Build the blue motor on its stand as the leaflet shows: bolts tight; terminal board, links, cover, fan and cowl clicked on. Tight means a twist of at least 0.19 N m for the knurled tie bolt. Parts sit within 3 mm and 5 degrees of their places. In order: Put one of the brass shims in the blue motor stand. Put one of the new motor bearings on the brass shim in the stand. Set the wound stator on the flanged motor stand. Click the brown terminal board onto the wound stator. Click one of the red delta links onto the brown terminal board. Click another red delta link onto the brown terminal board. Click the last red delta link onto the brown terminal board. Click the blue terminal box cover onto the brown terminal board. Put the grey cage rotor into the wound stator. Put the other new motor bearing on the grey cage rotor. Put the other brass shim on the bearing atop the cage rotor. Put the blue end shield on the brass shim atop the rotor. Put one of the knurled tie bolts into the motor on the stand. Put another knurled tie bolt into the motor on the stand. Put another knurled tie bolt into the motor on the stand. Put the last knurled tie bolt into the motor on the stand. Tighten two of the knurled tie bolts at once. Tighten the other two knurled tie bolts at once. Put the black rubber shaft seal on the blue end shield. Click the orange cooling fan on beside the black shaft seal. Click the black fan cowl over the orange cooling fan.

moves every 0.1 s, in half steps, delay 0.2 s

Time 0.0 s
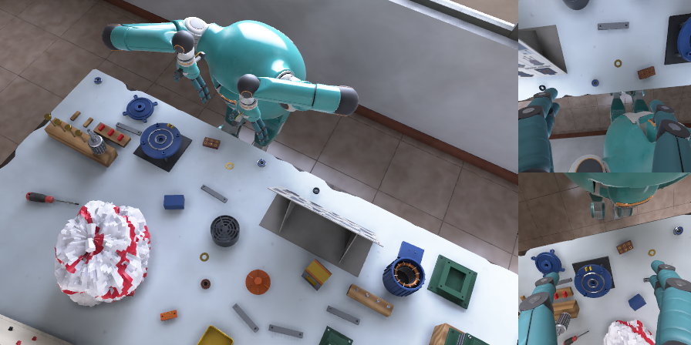C562 R446807496501600499580499440126t500425646i512574647m488574647e381773523 L501808453501600500420501560126t500575645i512426647m488426647e575756447

hold
R500494500e504510486 L500494500
R501482502498500501500e507520471 L501482502e503474514
R503466501e513518463 L501466502498500501500e506452524
R504452503e517502470 L501452502e506440527
R502442503498500501500e516474488 L501442502498500501500e505436529
R501450502e510460506 L501448502e504438528
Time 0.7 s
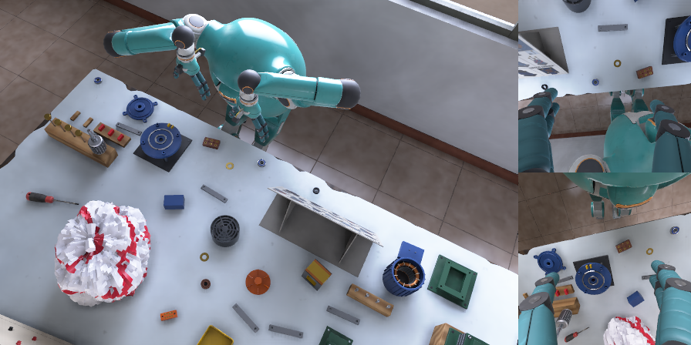C562 R446801496500600499580499440126t500425646i512574647m488574647e382776518 L501802453500600499420501560126t500575645i512426647m488426647e575750450

R501456502e508456514 L501454502498500501500e504438528
R501458502e507454517 L501456502e502436529
R500458500e509454520 L501458502e501434531
R500460500e508458523 L500460500e498434533
R500462500e509460525 L499462498e496434534
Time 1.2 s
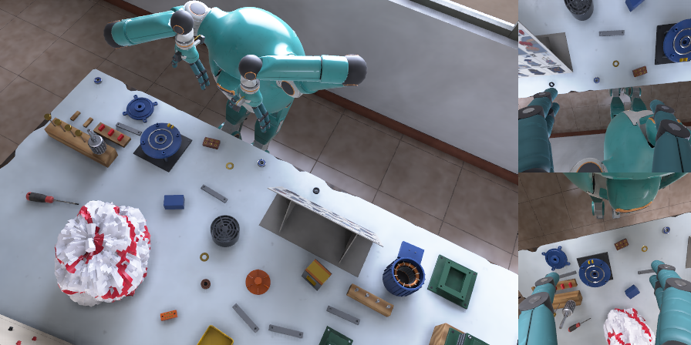C562 R447787497500600498580499440126t500425646i512574647m488574647e385766519 L501787454500600498420501560126t500575645i512426647m488426647e576733458

R498472497e509466529 L498472497502500499500e490434535
R497488495502500499500e507480528 L497488495503500498500e486446528
R495504496503500498500 L497504495
L498508497
L499502498
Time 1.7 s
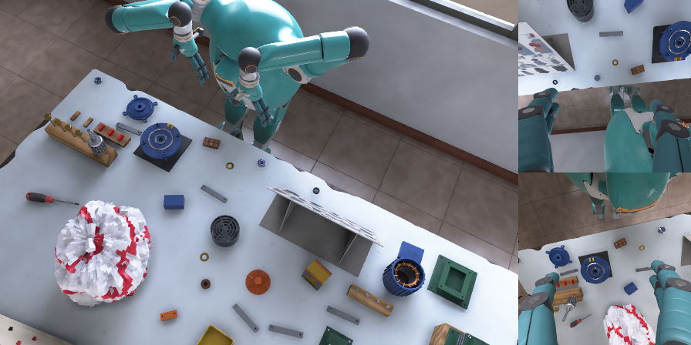C562 R447780497500600499580499440126t500425646i512574647m488574647e387757526 L501780453501600499420501560126t500575645i512426647m488426647e574715467

hold
R501496502
E505501
E526503
E558507
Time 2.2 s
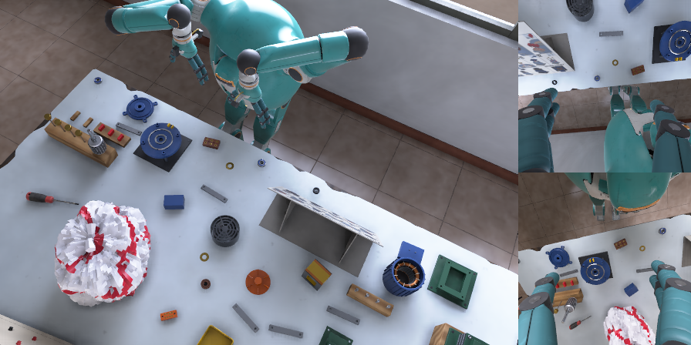C562 R446781496501600500580499440126t500425646i512574647m488574647e387758526 L501781453501600500420501560126t500575645i512426647m488426647e573715467

E590511
E610514
E612514
E595512
E563508
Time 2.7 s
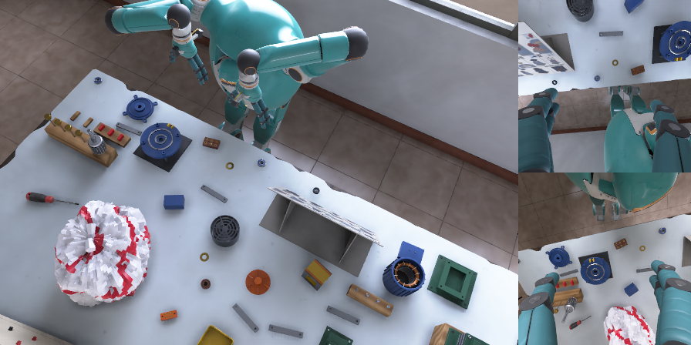C562 R446781496501600500580499440126t500425646i512574647m488574647e387758526 L501781453501600500420501560126t500575645i512426647m488426647e573715467

hold
hold
hold
hold
hold
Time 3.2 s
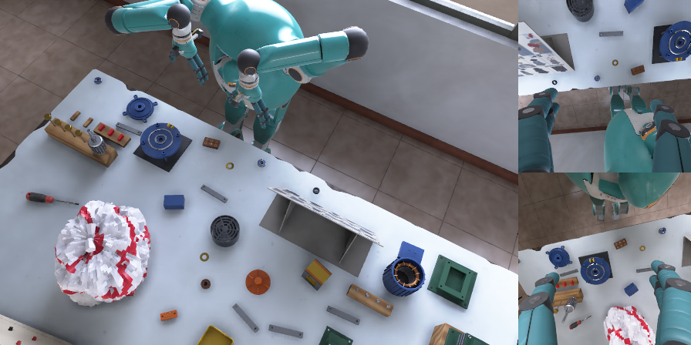C562 R446780496501600499580499440126t500425646i512574647m488574647e387758526 L501781453501600500420501560126t500575645i512426647m488426647e574715467

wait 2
E489500
E466500
E435500
E404500
E377500
E358500
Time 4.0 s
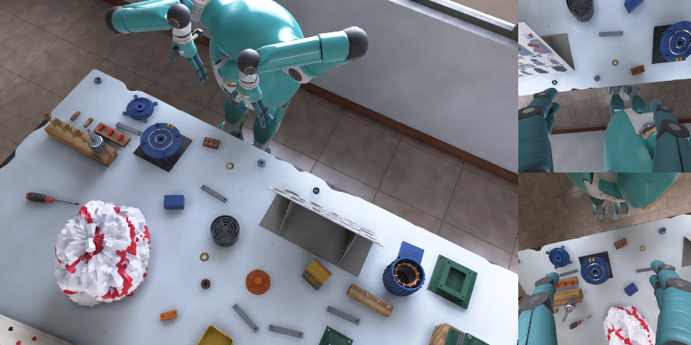C562 R446780496501600499580499440126t500425646i512574647m488574647e387757526 L501781453501600499420501560126t500575645i512426647m488426647e574715467

E348500
E349500
E359500
E379500
E407500
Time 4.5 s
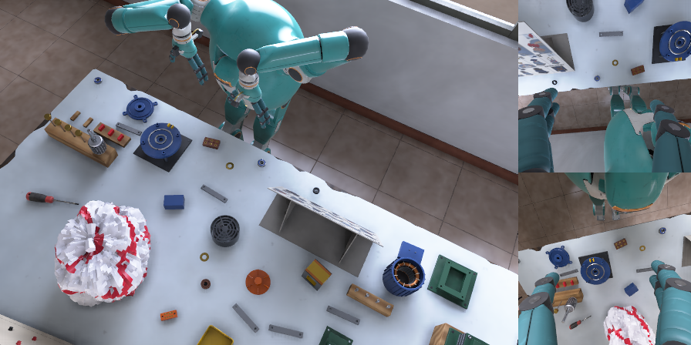C562 R446780496501600499580499440126t500425646i512574647m488574647e387757526 L501781453501600499420501560126t500575645i512426647m488426647e574715467

E441500
hold
hold
hold
hold
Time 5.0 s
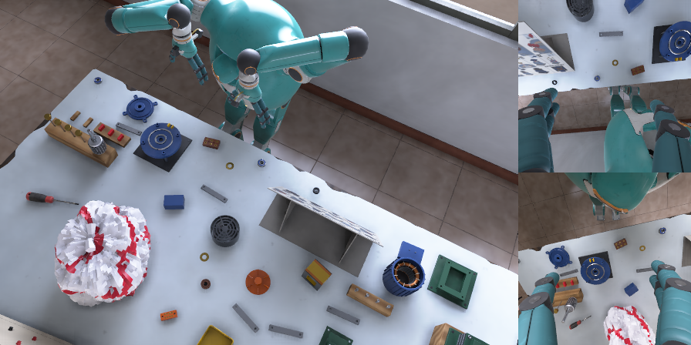C562 R446780496501600499580499440126t500425646i512574647m488574647e387757526 L501781453501600499420501560126t500575645i512426647m488426647e574715467

hold
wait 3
L503498497500498500500
L507494492499496502500
L513488490499492504500
L516486487498490506500e524506505
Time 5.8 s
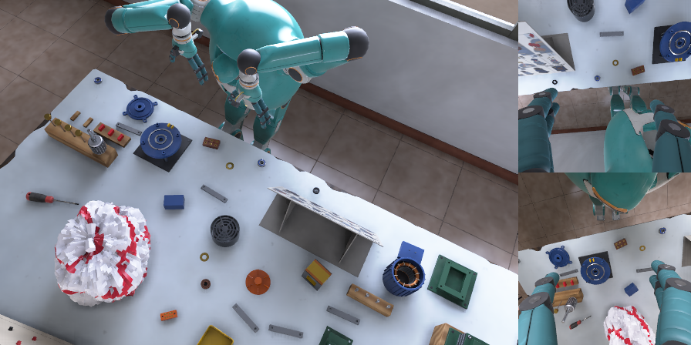C562 R446780496501600499580499440126t500425646i512574647m488574647e387757526 L501781452501600499419501559126t500575645i512426647m488426647e574715467

L521482485498488506500e529508507
L524480482499486508500e535514505
L528482479499484508500e540520503
L532480478498484510500e542522501
L534480479500482511500e545528500
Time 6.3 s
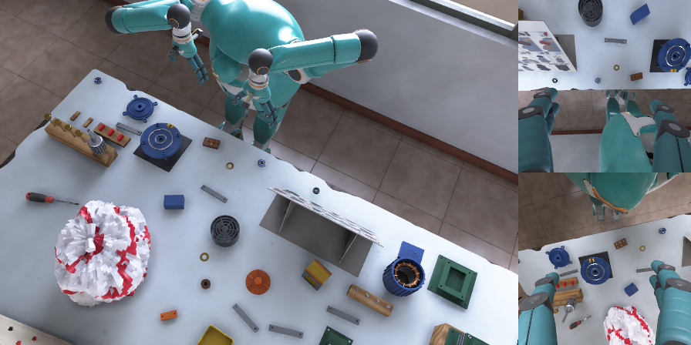C562 R446780496501600499580499440126t500425646i512574647m488574647e387758526 L507776448494600498413496550126t500575645i512426647m488426647e581718468

L534482479502482511500e544532498
L535488477505482510500e542540491
L534488479505482510500e543542489
L531496480506482511500e538546485
L525498484508484512500e533548481
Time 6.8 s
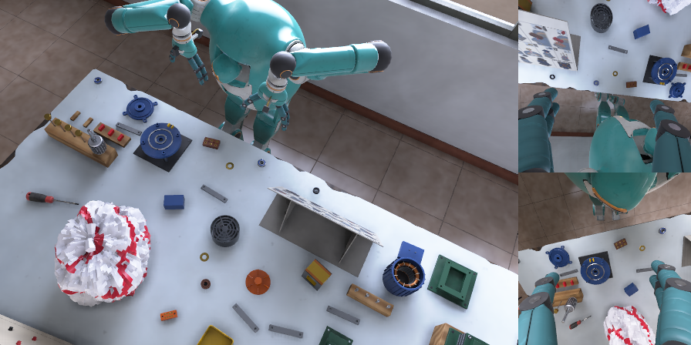C562 R446780496501600499580499440126t500425646i512574647m488574647e387758526 L516772442484599498407485534126t500575645i512426647m488426647e594727467

L519504484509488510500e525552473
L512506485512490509500
L507510488512492507500e510552463
L499510491510494506500e501552458
L491514495509496504500e491548456
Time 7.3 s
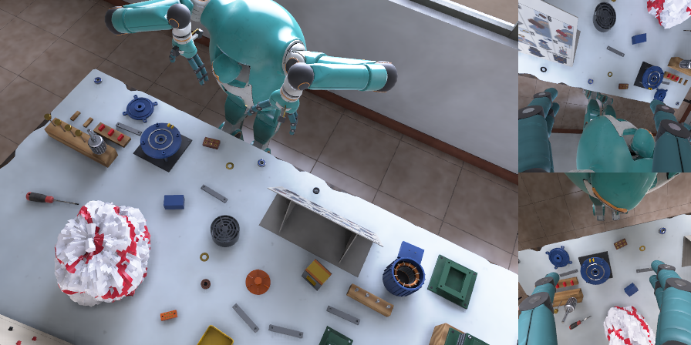C562 R446780496501600499580499440126t500425646i512574647m488574647e387758526 L521772438474596505406473520126t500575645i512426647m488426647e602741460

L484516498511500500500e482544452
L477512499510502497500e471538448
L471508504506504496500e464530449
L467508507505504493500e459524452
L467506509504506491500e449512454
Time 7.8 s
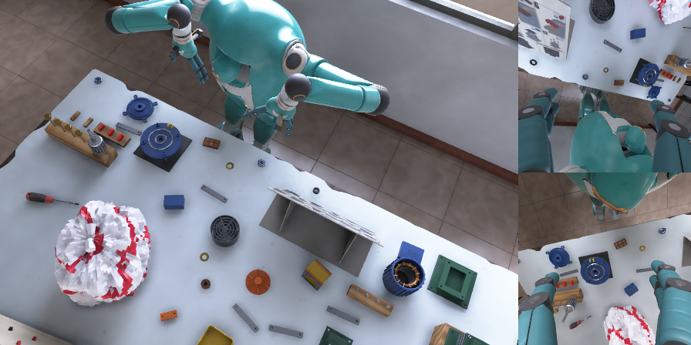C562 R446780496500600499580499440126t500425646i512574647m488574647e387757526 L517775437472595513406470516126t500575645i512426647m488426647e598753447

L464502510500506489500e449502459
L463500512497506490500e449498465
L465500512495506490500e448496469
L467496513494506487500e447484475
L469494514492506488500e452480481
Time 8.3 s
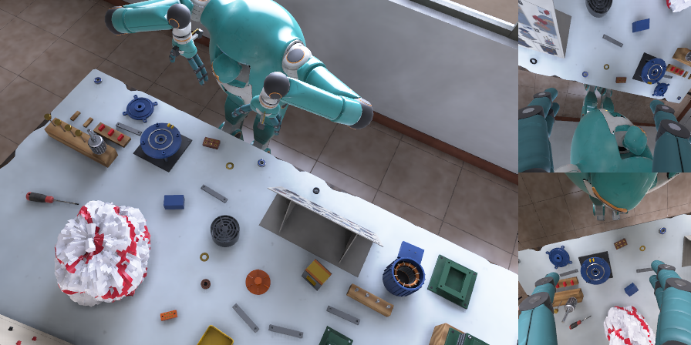C562 R446781496501600500580499440126t500425646i512574647m488574647e387758526 L507777439482597514405479521126t500575645i512426647m488426647e585756436

L473496513492504488500e451484483
L476494512491504490500e459482489
L479492511491504490500e462476494
L484494509491502490500e465480495
L486494508492502493500e473482498
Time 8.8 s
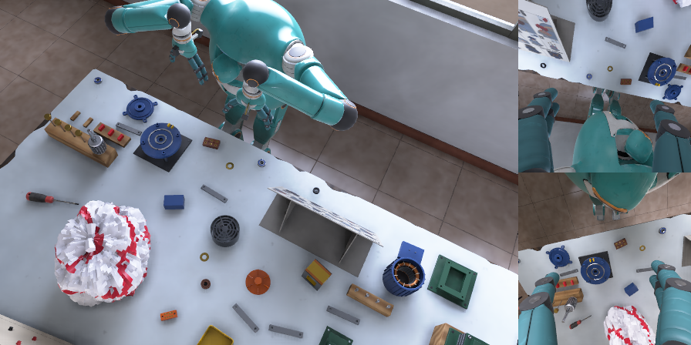C562 R446780496500600499580499440126t500425646i512574647m488574647e387757526 L500775443494600507404492527126t500575645i512426647m488426647e571751431

L489496506493502495500e481486499
L492498505495500496500e483488500
L494496504497500497500
hold
hold
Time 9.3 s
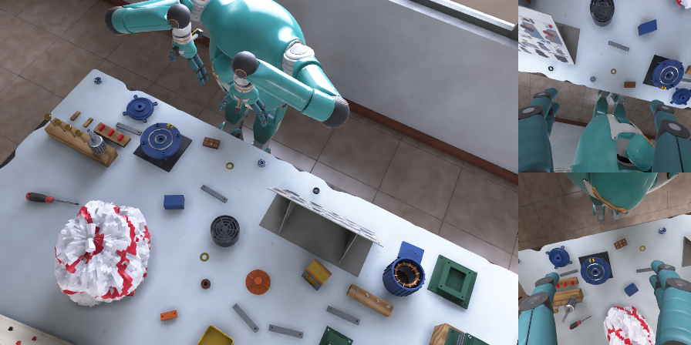C562 R446780496501600499580499440126t500425646i512574647m488574647e387758526 L497774444500600501404500528126t500575645i512426647m488426647e564747430

hold
hold
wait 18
R494508504500510500500t500508500i500492500m500492500e492490516 Lt500492500i500509500m500509500
R486518508500524500500t500512500i500488500m500488500e481478538 Lt500488500i500512500m500512500
R475530514500544500500t500511500i500489500m500489500e471470559 Lt500489500i500511500m500511500
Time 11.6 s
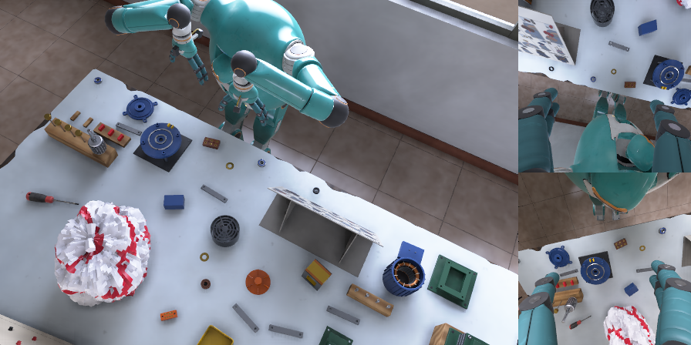C562 R446781496501600499579499439126t500425646i512574647m488574647e387757526 L497774444500600500404500528126t500575645i512426647m488426647e563746430

R467542519500560500500t500509499i500490499m500490499e466482564 Lt500491499i500511499m500511499
R463550524501566498500t500507500i500489500m500489500e466504560 Lt500493500i500511500m500511500
R461550523501570498500t500506500i500489500m500489500e469514559 Lt500494500i500511500m500511500
R461550523500572500500t500506500i500488500m500488500e471514557 Lt500494500i500512500m500512500
R460552525500572500500t500507500i500489498m500489498e475514559 Lt500493500i500512497m500512497
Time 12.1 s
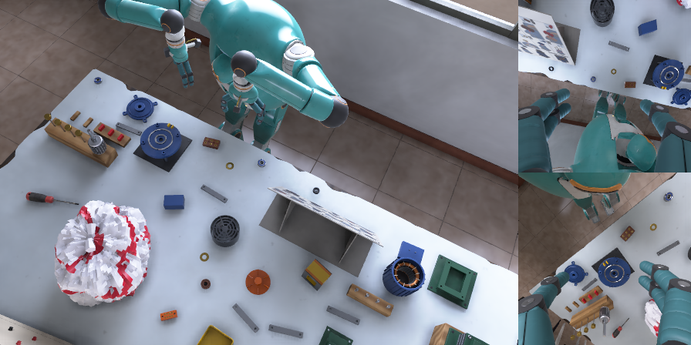C562 R438791501501600500540499409098t500441646i512556647m488556647e380754540 L497774444500600501404500528097t500559646i512445647m488445647e563747430

R460554525500572500500t500507500i500493498m500493498e478516558 Lt500493500i500505500m500505500
R461550523500570500500t500508500i500495497m500495497e482512557 Lt500492500i500505497m500505497
R461552523500570500500t500508498 Lt500491498
R461552523500572500500t500503498i500498499m500498499 Lt500495499i500504499m500504499
R461550523500572500500t500507500i500491499m500491499 Lt500486500i500513498m500513498
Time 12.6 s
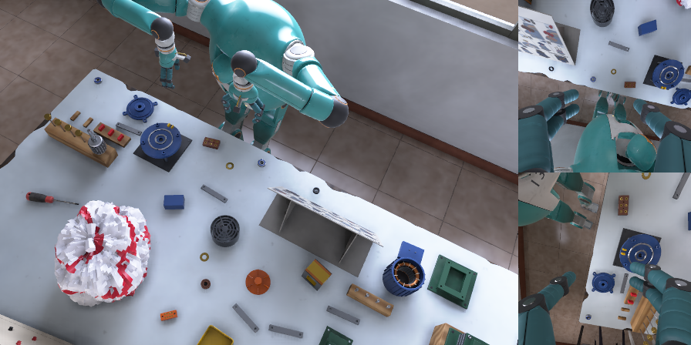C562 R427806508501600500473500404075t500451646i512543644m488543644e373757557 L497774444500600500404500528075t500549646i512457645m488457645e563746430

R461550523500572500500t500501501i500500499m500500499 Lt500497498i500500499m500500499
R461550523500572500500t500509500i500496500m500496500 Lt500489499i500506499m500506499
R461552523502570501500t500501497i500504500m500504500 Lt500503497i500493500m500493500
R461552523502570501500
R461552523499572502500
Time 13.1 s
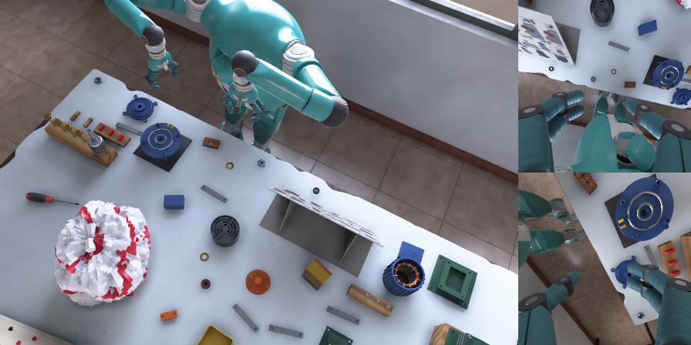C562 R416820514501600500418500443063t500459645i512539643m488539643e370762572 L497773445500600500404500528057t500538644i512463643m488463643e563747430

R461550523499572502500
R463550524500570500500 Li500499500m500499500
R463550522500570500500 Lt500501500
R466546521499564502500
R472534517499548502500
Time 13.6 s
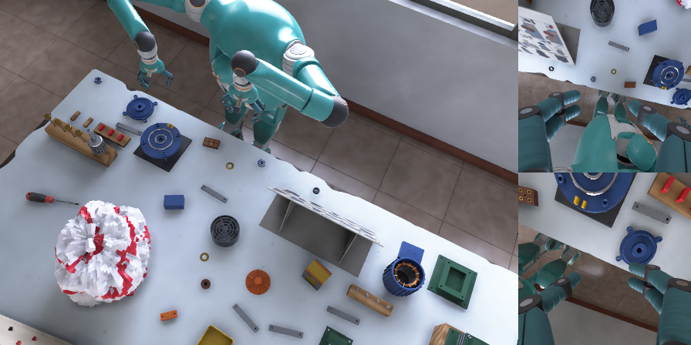C562 R405836521500600500401500514067t500457642i512541643m488541643e371767587 L497774445500600500404500528067t500542642i512458643m488458643e563747430

R483522511500532500500
R492512505500516500500
hold
hold
hold
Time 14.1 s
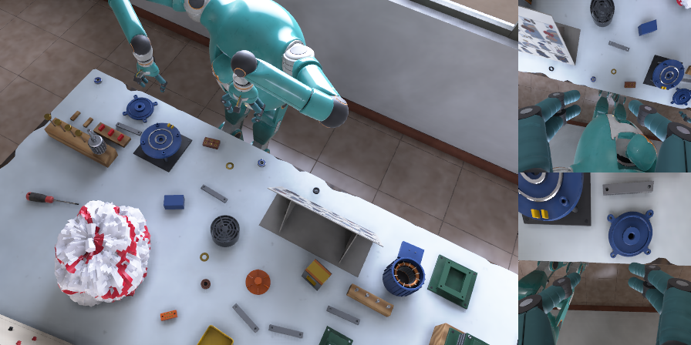C562 R400841524500600500408500540067t500457642i512541643m488541643e371768591 L497774444500600500404500528067t500543642i512458643m488458643e563747430

B501500496
B505500485
B509500470
B514500456
B518500444
B520499436
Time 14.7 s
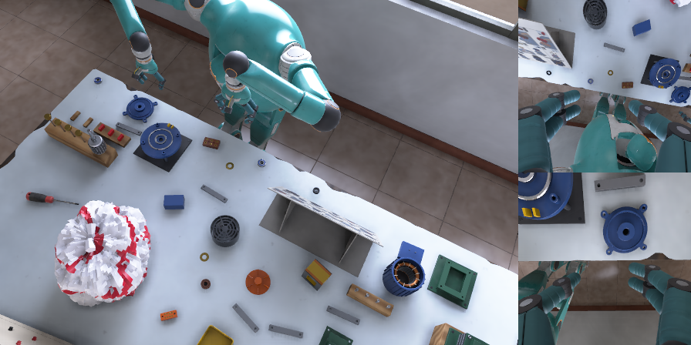C562 R398841528500600500411500545067t500457642i512541643m488541643e372768596 L489773443500600500406500534067t500543642i512458643m488458643e556747426

B521499431
B521499431
B520499436
B517499444
B514500454
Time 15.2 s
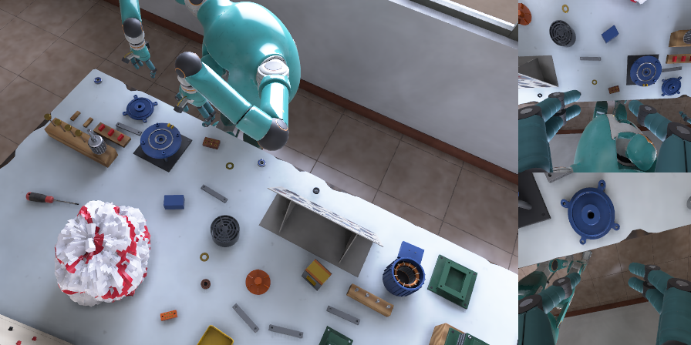C562 R389841547500600500424500566067t500457642i512541643m488541643e381768618 L456774442500600500418500557067t500543642i512458643m488458643e519747408

B510500468
B505500484
hold
hold
hold
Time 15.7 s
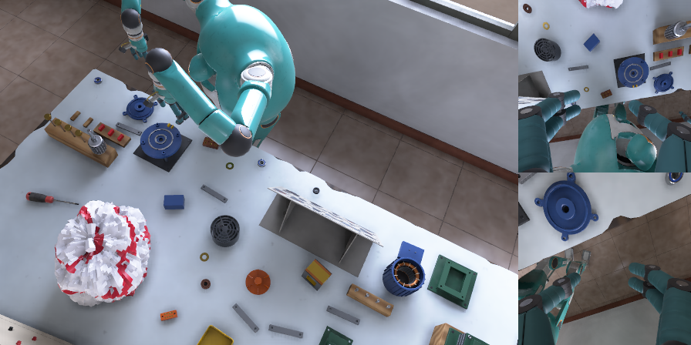C562 R386841557500600500433500575067t500457642i512541643m488541643e389768630 L439774444501600500425500567067t500543642i512458643m488458643e493747402

hold
hold
hold
hold
Rt500503497i500495493m500495493 L503506492t500497497i500505493m500505493
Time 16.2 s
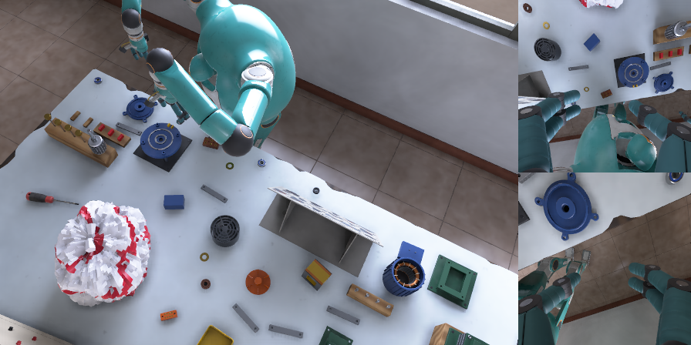C562 R386841557500600500433500574067t500457642i512541643m488541643e389768630 L440774444500600500425500566067t500543642i512458643m488458643e494747403

Rt500505493 L505516482t500492492i500511487m500511487e524500496
Ri500496493m500496493 L508530463t500490490i500507493m500507493e542504493
Rt500503495i500496493m500496493 L512540447t500488495i500504501m500504501e553512490
Rt500502497i500496494m500496494 L517556431t500503501i500501497m500501497
L521566420t500503500i500502496m500502496
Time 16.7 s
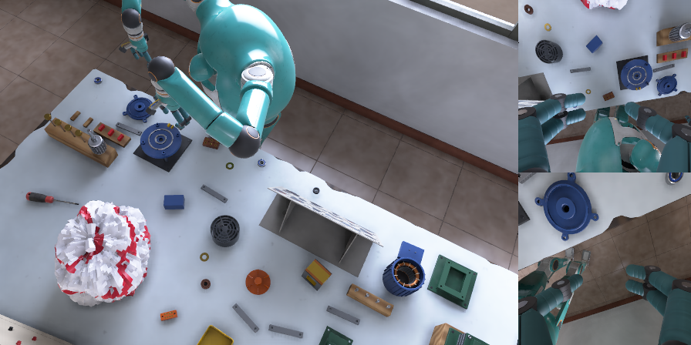C562 R386841557500600500433500574056t500462636i512536636m488536636e389768630 L441778438500600500425500566050t500534634i512467634m488467634e498747402

Rt500501498i500498498m500498498 L522570412t500504497
Rt500502496 L522570410498500502500t500497495i500498500m500498500
Rt500503497i500501500m500501500 L522570412t500488495i500508497m500508497
Rt500503501i500497499m500497499 L522570412t500498497i500500499m500500499
Rt500500501i500500499m500500499 L522570410t500497499i500503498m500503498
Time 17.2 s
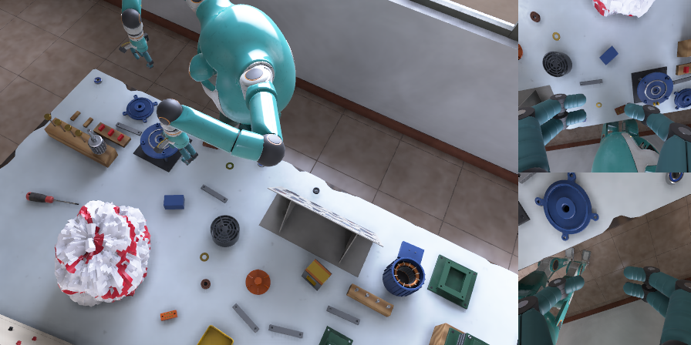C562 R386841557500600500433500574049t500465631i512532631m488532631e389768630 L447797415500600501425500567048t500533631i512469632m488469632e516754399

Rt500502499i500498499m500498499 L522570410t500504500i500496501m500496501
Rt500500497i500501500m500501500 L522572410
L522572410
L522570412i500499500m500499500
L524570412
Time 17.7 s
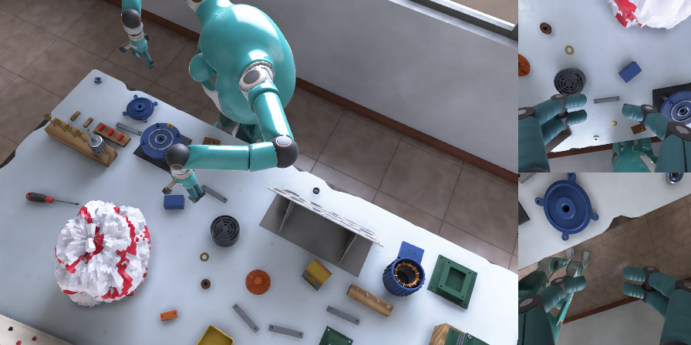C562 R386841557500600500433500574046t500468630i512531630m488531630e389768630 L453817391500600501425499567045t500531630i512470631m488470631e526757400

L522572412496500500500
L522574412
L520576416
L519582423
L512594445e473536490
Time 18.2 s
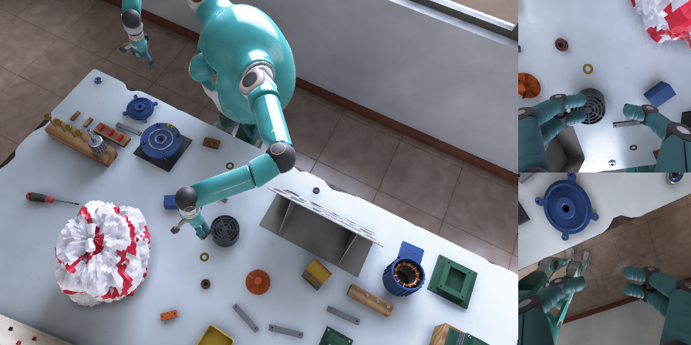C562 R386841557500600500433500575047t500467629i512531630m488531630e389768630 L460839364501600500425500567046t500532629i512469631m488469631e524765398

L508602467e473534492
L503592486e475536492
L500576498e486536495
L498552500e490528497
L500532500e494514498
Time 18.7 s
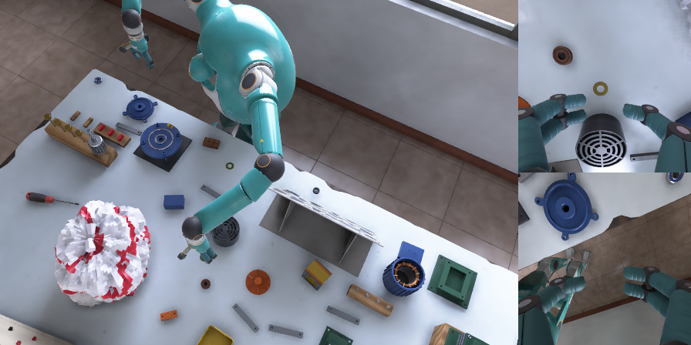C562 R386841557500600500433500574047t500467629i512531630m488531630e389768630 L462862356501600500426500567046t500532629i512469631m488469631e518773396

L500514500
hold
hold
hold
L504510500
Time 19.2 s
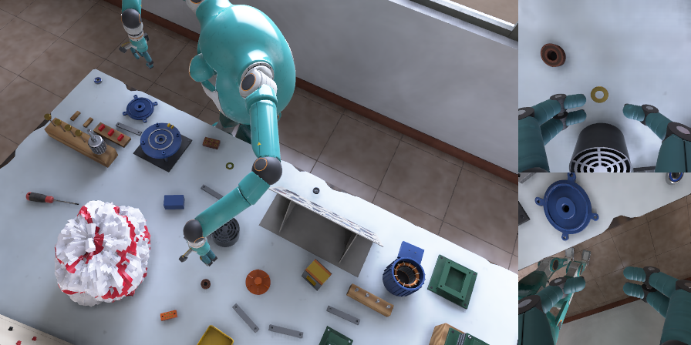C562 R386841557500600500433500574047t500467629i512531630m488531630e389768630 L462868356500600500426500567046t500532629i512469631m488469631e516777395

L506520500
L510536497
L512544497
L512538497
L508524497500498502500
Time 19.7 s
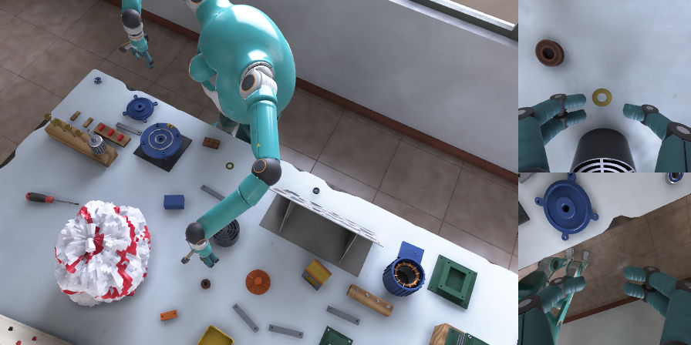C562 R386841557500600500433500574047t500467629i512531630m488531630e389768630 L463873356500600500426500567046t500532629i512469631m488469631e516779395

L504512500
hold
L500500500
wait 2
L500500500500500498500
L500502500
L500504500
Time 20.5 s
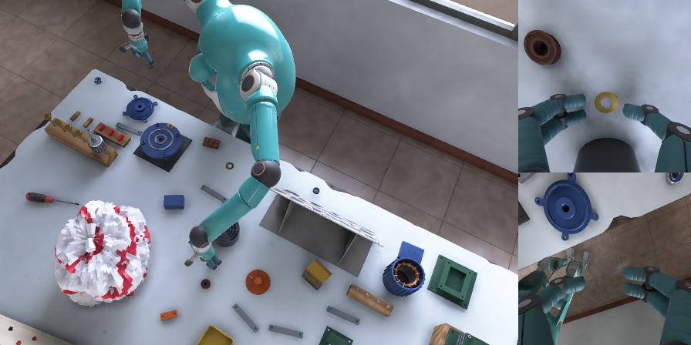C562 R386841557500600500433500574047t500467629i512531630m488531630e389768630 L465878355499600500425499566046t500532629i512469631m488469631e516782395

L500508500
L500508500
L500506500
L500504500
L500504500
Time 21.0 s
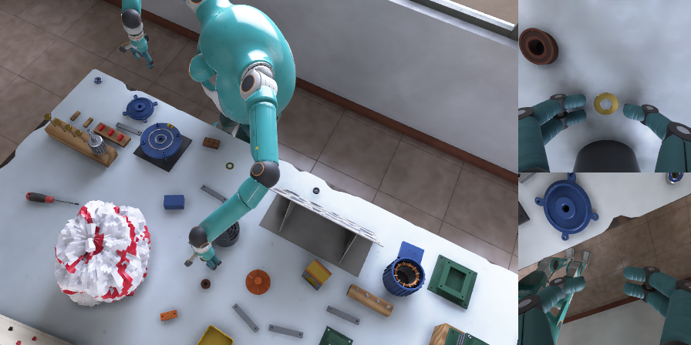C562 R386841557500600500433500574047t500467629i512531630m488531630e389768630 L465879355500600500425500566046t500532629i512469631m488469631e515783395

L500504500
L500504500
L500506500
L500506500
L500500500
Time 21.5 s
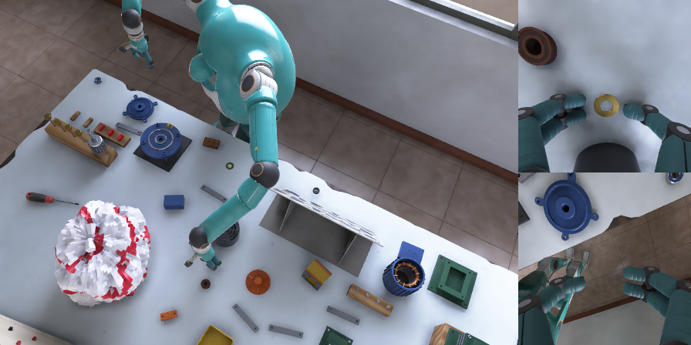C562 R386841557500600500433500574047t500467629i512531630m488531630e389768630 L465880355500600500425500566046t500532629i512469631m488469630e515784395

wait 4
Lm500499501
L500500502t500493500i500505500m500505500
hold
Li500505500m500505500
Lt500497500i500505500m500505500
Lt500498500i500505500m500505500
